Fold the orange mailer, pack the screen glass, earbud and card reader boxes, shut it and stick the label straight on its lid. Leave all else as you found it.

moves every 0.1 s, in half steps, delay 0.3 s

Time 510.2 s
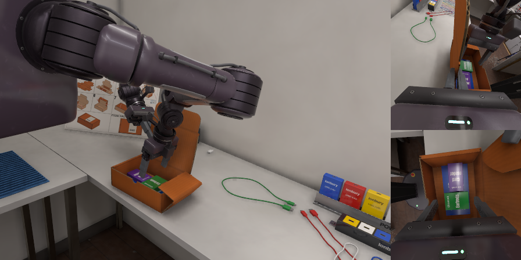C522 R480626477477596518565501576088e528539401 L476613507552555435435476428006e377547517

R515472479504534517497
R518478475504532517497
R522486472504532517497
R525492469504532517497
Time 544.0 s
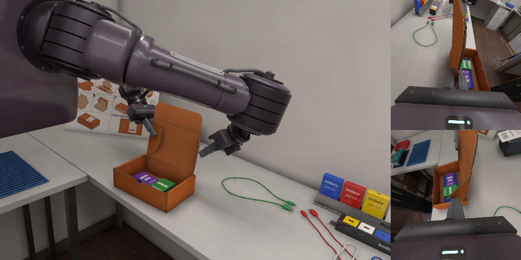C522 R517607469436569533560519578000e533537379 L479610505554555437435480427007e375547517

R470500498510498490500e502500470 L492500490512500490500
R466498489517500489500 L487500485517500489500
R466498489519500488500 L487500485519500488500
R471500494519500488500 L489502485519500488500
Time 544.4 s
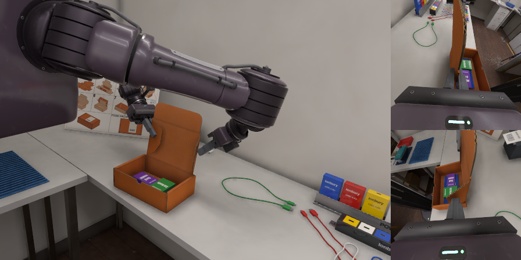C522 R515607471435570529555518581000e533536383 L479610505555555438435482426007e374548517

R476502497519500490500 L490502488519500490500
R484500499511500494500 L493502492511500494500
hold
R498500502
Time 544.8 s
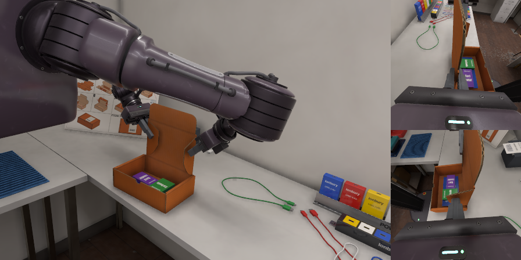C522 R508607469441571538556502583000e532538371 L477610502561558445434498425007e365549515

L498502500500500500500
hold
R496500499500500498500 L498502498502500498500
R491502494507500495500 L495504495507500495500
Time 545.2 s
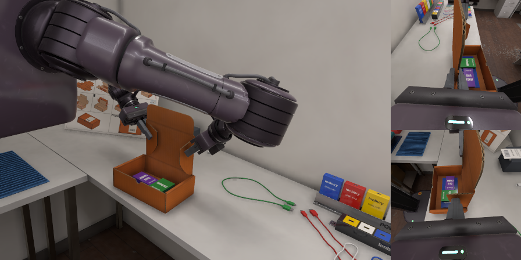C522 R507607469443571542556496583000e532538368 L476610501562559448434503425007e362549515

R486506487514502491500 L492504490512500492500
R485506483515502489500 L492504490516500491500
R483508482517502489500 L490504488517500489500
R483510482523502487500 L489506485522500484500
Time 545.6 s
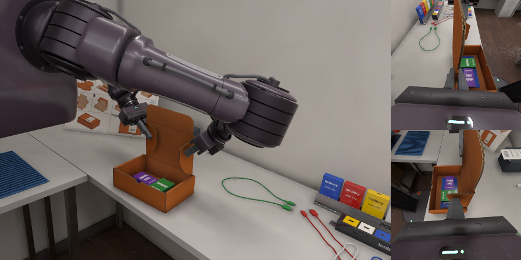C522 R506608468445571545556491582000e531538363 L475610501564558450434508425007e359549514

R482512480527500481500 L485508483529500482500
R482514478529500480500 L484510480531500480500
R486514481529500482500 L486512481531500480500
R490516481521500486500 L486516481531500480500
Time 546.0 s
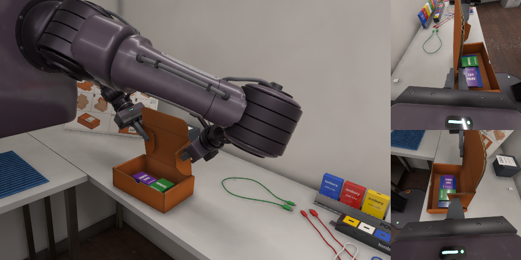C522 R503610465452569555556476579000e530537355 L474610498569558457436523427007e354549513

R491520484512500492500 L486516481529500480500
R491524486505500497500 L486518481529500482500
R492524488502500498500 L488520481530500482500e482506488
R494526489 L487522483531500480500
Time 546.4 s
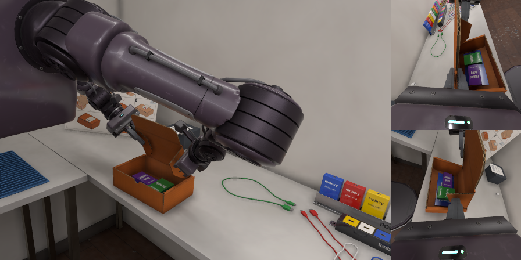C522 R500613460461563567551454573000e526535346 L471612494579554470442549435007e345549509

R496524489 L489520483528502484500
R495514493 L492514488518502492500
hold
hold
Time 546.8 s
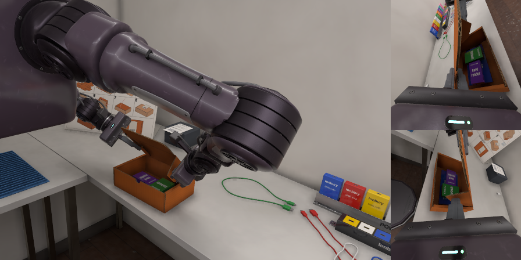C522 R499620457462562569550451571000e526537344 L468616491588545484453573450007e339551505

hold
R515468487501502494500 L498502498500500500500
R530434476503506488500
R518420492501508486500
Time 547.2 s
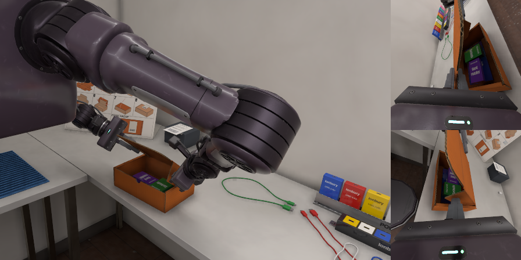C522 R498621457462562569550451571000e525537344 L468617490589543486455577454007e338552505

R490420518501508488500
R460438534503508488500
R435460537503508488500
R420474538503506488500
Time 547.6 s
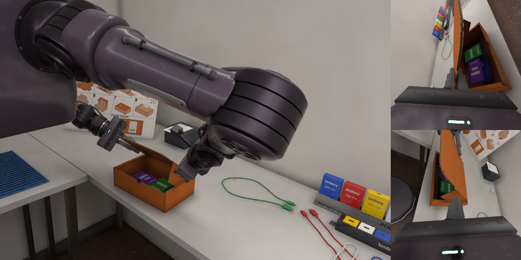C522 R502609454470564571549447569000e524529338 L468617490589543486456577454007e338552505

R416482537503506486500e515544552
R415486535503508486500e515550565
R415486533503508488500
R416498521501508488500
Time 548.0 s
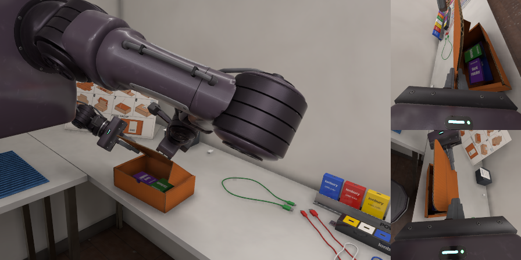C522 R490599462479565573548442566000e526532342 L468617490589543486456577454007e338552505

R419514507501506488500
R439536487502504492500
R467552472
R487560475
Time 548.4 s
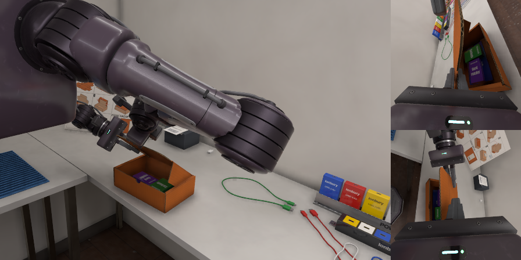C522 R471597470490566575546436562000e528545357 L468617490589543486456577454007e338552505

R497564485
R504560499
R511554506
R514544511
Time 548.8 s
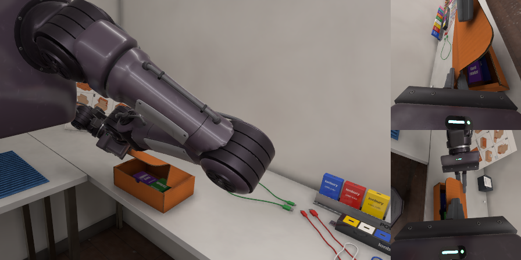C522 R462606467494565576545434560000e523554358 L467618489589543486455577455007e338552504

R517534514 L502492500
R519530516 L501494496500500500500
R521524517 L499496494503500497500
R515522514 L496502491506500493500
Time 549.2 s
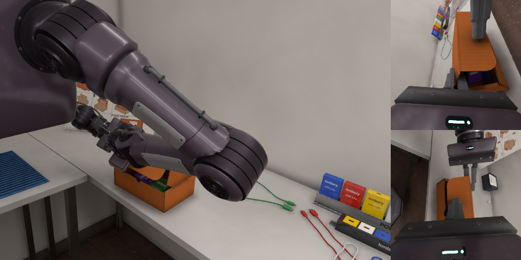C522 R464616469494565576545434560000e522557359 L467618490589543486455577455007e339552505

R511522506e501502513 L494506489510502490500
R506522499e500500508 L492508488515502489500
R503520495 L493512486517502487500
R500516490 L493514486517502487500
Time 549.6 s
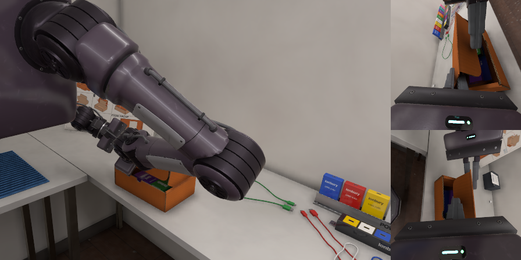C522 R466621472493565576545434561000e521559362 L467619490590542488457580457007e338553504

R497510487 L492516488517502487500
R493502484 L492518488519502488500
R491496484 L490520488517502489500
R494496489 L492516490511502494500
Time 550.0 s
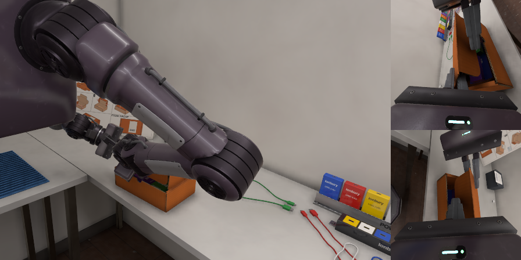C522 R466625471493566575545435561000e521559362 L467621488594534493466588467007e338556502

hold
L495506495502502502500
L495506495
R502496498
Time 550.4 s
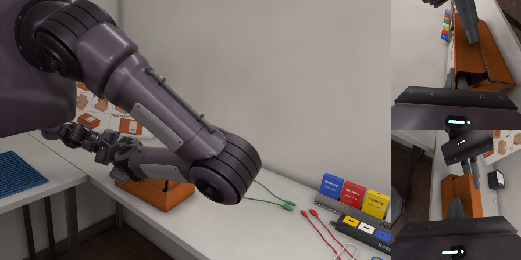C522 R463625468494566575545435561000e520560361 L466623487597526496474594477007e339560499

R497484493
R498468491502500500500
R510450492504490511500
R526440502508482520500
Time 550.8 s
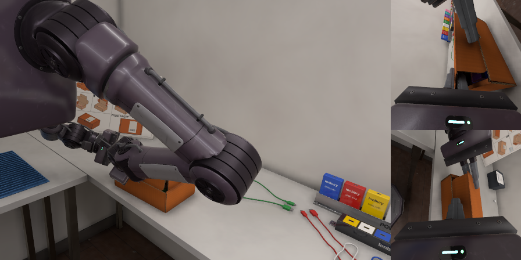C522 R463624468494565575545434561000e520559360 L466623487596526496474594477007e339560499

R538466524505488515500
R540498543501496506500 L497504497502500502511
R525510534500498502500 L497502497
R508510512 L497498497
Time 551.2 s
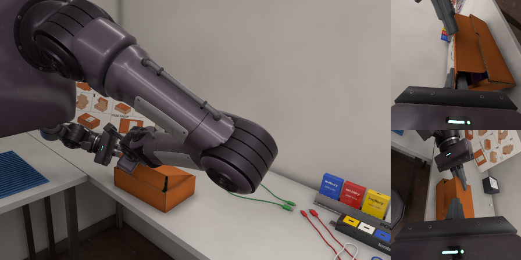C522 R467614468482561577546436562000e524551355 L466623487596526496474594477007e339560499

R498506498
L492494498500502500500
L480492500
L465488501
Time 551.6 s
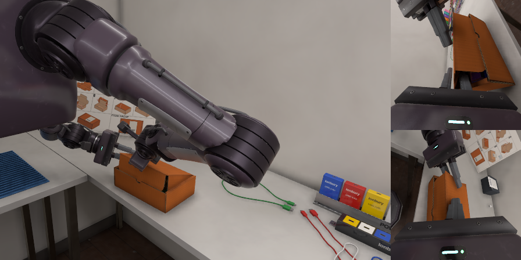C522 R472616474480561577546437562000e525551359 L466623487596527496473594478018e338559499

L451484500
L438482501
L430480501
R500506498 L426480502
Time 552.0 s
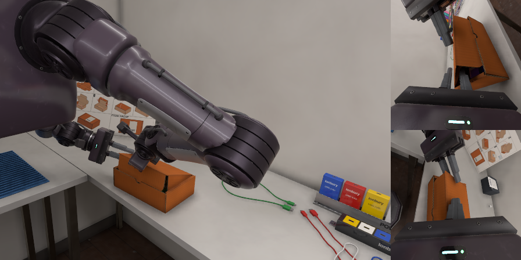C522 R472616474480561577546437562000e525551359 L460621487596527495472594478018e335556499

R496522491 L424478502
R493538486 L430480501
R491542486e494514507 L459488499
R492538488 L488494497
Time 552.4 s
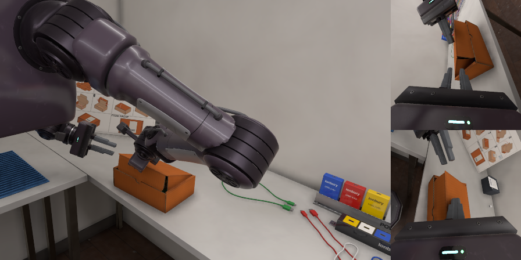C522 R471617474480561577546437562000e525551359 L444617488596527495473594478018e326545499

R495532493
R499526494
R499516496 L500500498
R498508498
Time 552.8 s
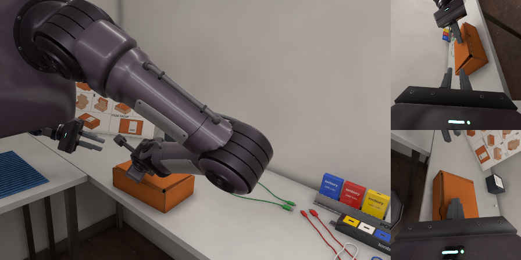C522 R470626472480561577546437562000e524554359 L437615488596527495473594478018e321537498

R498506498
hold
hold
hold
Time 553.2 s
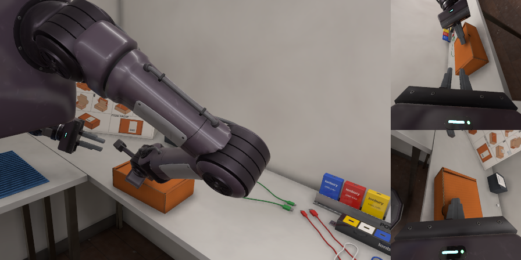C522 R470628472480561577546437562000e523556360 L437615488596527495473594478018e321537498

hold
hold
L500500500
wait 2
L498498498
R498500498 L503498505502498500505
R498486498 L523498536504490499500
R503470497498500502500 L546498569507480495500
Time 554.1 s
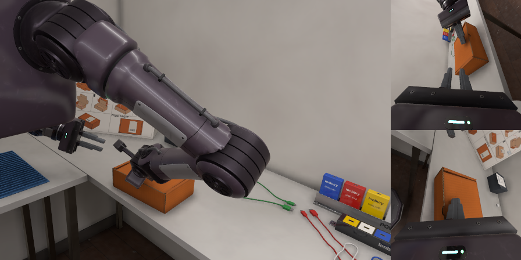C522 R470629472480561577546436562000e523556360 L437615489596527495473594478018e321538498

R522454491489500506500 L556498582509476496500
R543452481479500510500 L558498584511476496500e534542511
R559464474473500513500 L558498584511476496500
R568480468468502516500 L556498584509476496500
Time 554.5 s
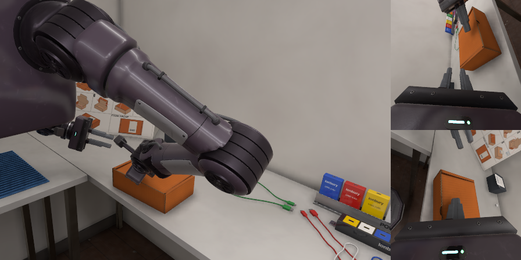C522 R470624471479562575547439564000e523554359 L444615499597525506477595479023e323542499

R573486467468502516500 L554498583509476498500
R573488467468502516500 L554498583509474498500
R573488467468500516500 L554496583509476496500
R573488467468500516500 L554498583511476496500
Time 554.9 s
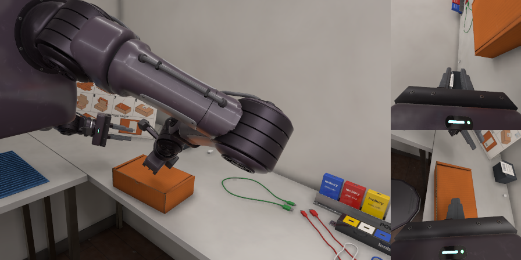C522 R484618465473574561553458574000e528543356 L457615518595521525483597482023e332551500

R572488468468502516500e513480527 L554498581511476496500
R566488471470502516500 L553500579509476496500
R539492482481500510500 L552498583509476496500e582534501
L548498574509478498500
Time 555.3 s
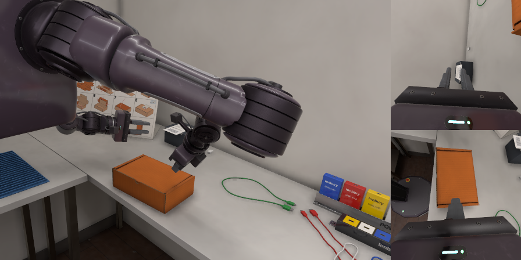C522 R500616458464583542557484581000e530537356 L470615537589515543489599487023e343562500

L528496543504486499500
L506498511
L496498499
hold
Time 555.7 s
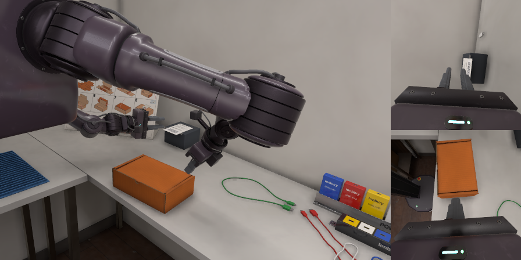C522 R508615455458585533558497581000e532535360 L482615554581510558494599492023e360570500

hold
hold
hold
R498500500
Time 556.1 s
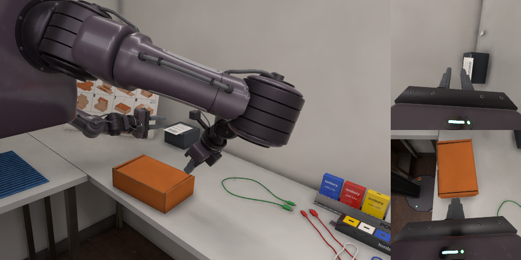C522 R507614455459585533558497582000e532535360 L482615555580510559494599492023e362570500

hold
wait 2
L501534506
L505568513
L512562519
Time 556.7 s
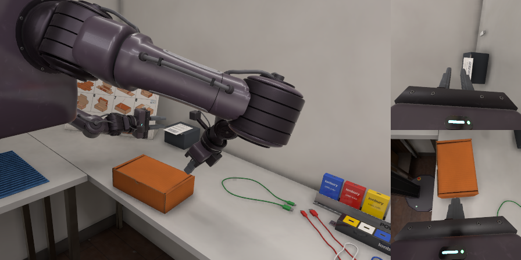C522 R507615455459585533558497582000e532535360 L482615555580510559494599492023e362570500

L517538524500500500497
L522520529
L524510532500500500493
L517502524
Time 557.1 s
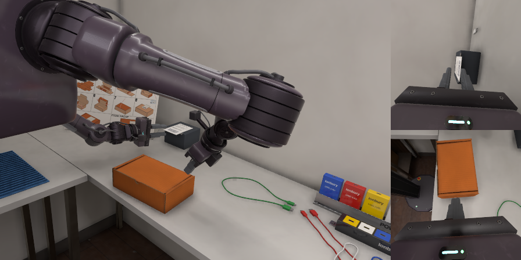C522 R507615455459585533558497581000e532535360 L484626558580510559494599492023e372575496

L508498512
L501498504
hold
hold
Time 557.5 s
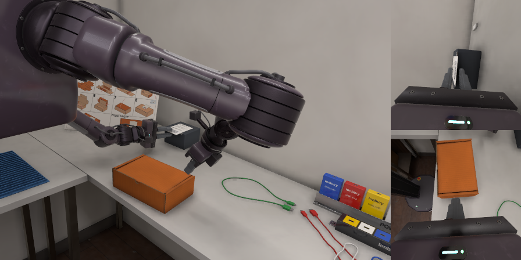C522 R507615455459585533558497582000e532535360 L489629564580510559494599492016e380575495

R498498500 L498496500500498500485
hold
hold
hold
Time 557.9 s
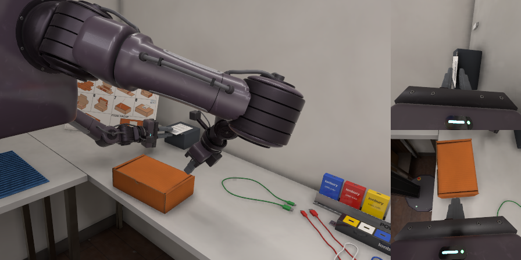C522 R507615455459585533558497582000e532535360 L489629565580510559494599492016e380575495

L496498499
hold
hold
hold
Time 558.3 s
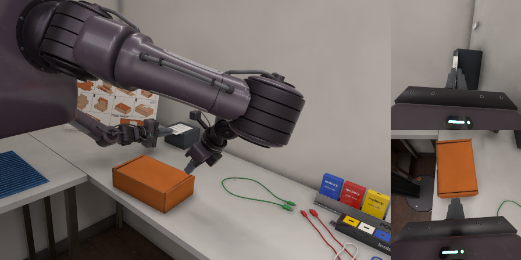C522 R507615455459585533558497582000e532535360 L490628565580510559494599492001e380575495

L496490499
L495476497
L488456489
L481444475
L465442454
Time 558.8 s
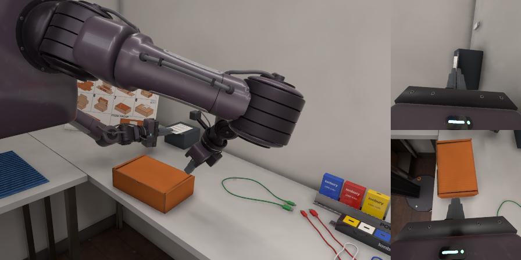C522 R508615455459585533558497581000e532535360 L490628565580510559494599492000e380575496

L454452431e425480508
L455464415e436486501
L463474404500498500500e451496489
L470482400e465506482
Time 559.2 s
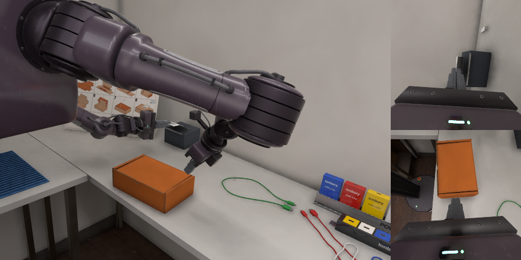C522 R507615455459585533558497582000e532535360 L485617559580510559493599492000e366572499

L475486398e476510478
L477488399502498498500e483514476
L477490399e489518475
L479492397
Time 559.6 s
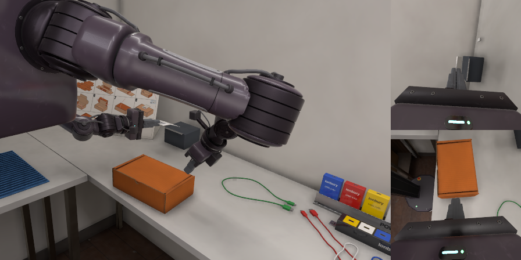C522 R507615455459585533558497582000e532535360 L476610536579511560493599491000e352570497

L481492398
L487494397500498500500
L494500396
L500506396500498498500
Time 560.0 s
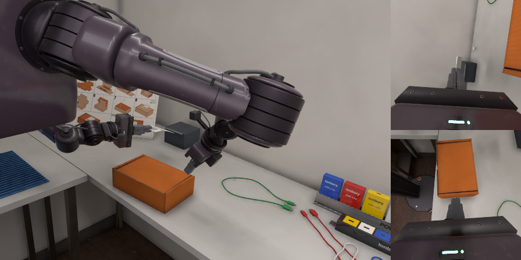C522 R507615455459585533558497582000e532535360 L471608516579510561493599492000e350573492

L508510397500498498500
L518518399
L525522403500498500500e535540413
L534528409e533536395
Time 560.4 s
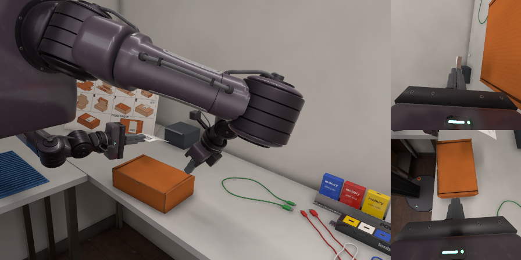C522 R507615455459585533558497582000e532535360 L470608493578510562494599492000e352581481

L536532420e538526408
L523520452
L505506485
L498500502500500500500
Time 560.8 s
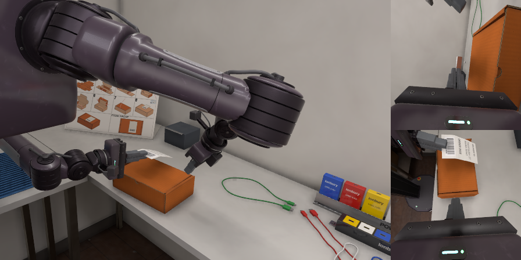C522 R507615455459585533558497582000e532535360 L477615470577510563494599492000e361591457

hold
R495498505 L496500501
R483502531 L498508502
R469506561 L499516504498498500500
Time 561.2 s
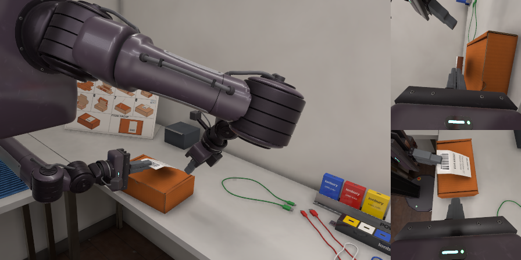C522 R507615455459585533558497582000e532535361 L479616466577510563494599492000e362591455

R461510576 L499520504
R459512577 L498524502
R456516570 L497522497
R454524564 L495520495
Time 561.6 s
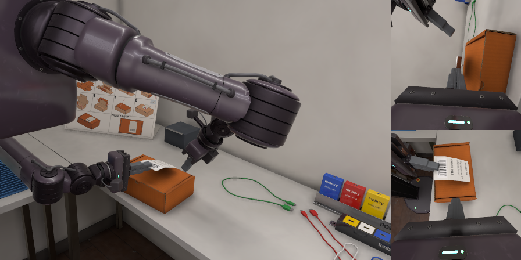C522 R504615462458585533558497582000e532538367 L479618466577510564494599491000e363592455

R452536553 L495518495
R452542543 L495516497
R470534524 L496510499
R490522508
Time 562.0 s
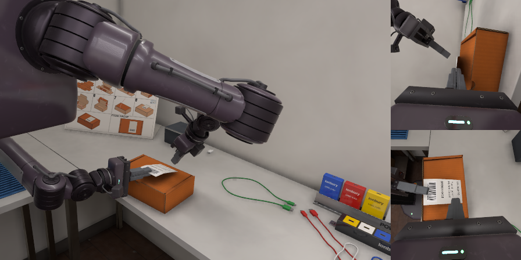C522 R495620478458585533558497582000e530544383 L478624466576510564494599491000e364592453

R498518498
R498516498 L498498498500500500512
R498512498 L498496498
L498494498
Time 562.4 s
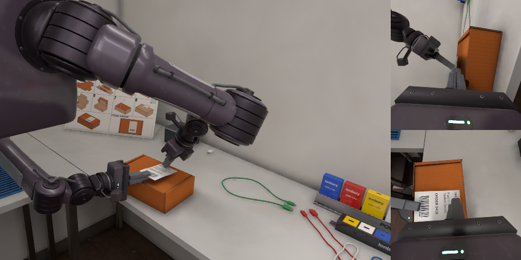C522 R489628485459585533558497582000e527548391 L478626466576510564494599491000e364592452

L497492495
L493492492e492500490
L485494483e482498478
L479498473e483498476
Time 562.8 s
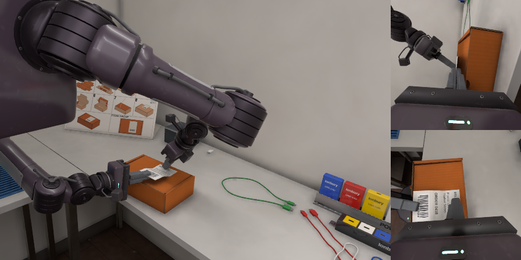C522 R489629484458585533558496582000e527549391 L478625466576511564494599491007e364592452

L479498473e486498479
R498510498 L479496483e479498481
R497502497e503494503 L459494512e457492501
R492494490 L436490541500500500513e436484529
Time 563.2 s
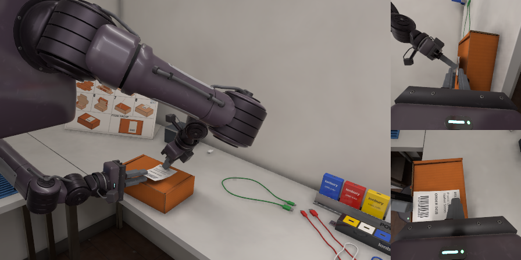C522 R489629484458584533558496582000e527549391 L475625462576511564494599491013e361592449

R479492473 L427480562
R470496459 L427472572500500498528
R476508468 L435468576
R492514488 L441466575
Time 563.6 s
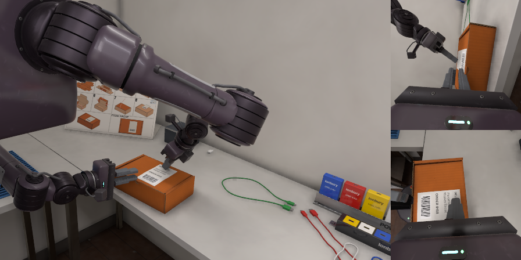C522 R489628484458585533558497581000e528548390 L467623464576511564494599491013e352590450

R500504498 L443466576
R497494495 L442466571
R485492476 L437466566e451440559
R472496461 L437468556
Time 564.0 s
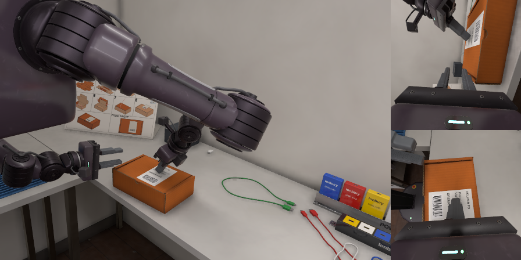C522 R484629478459585534558496581000e528549385 L452617481576510564494599491037e337581463

R478510469 L461478530
R493516486
R500502498 L500500498
R497494493 L502502500
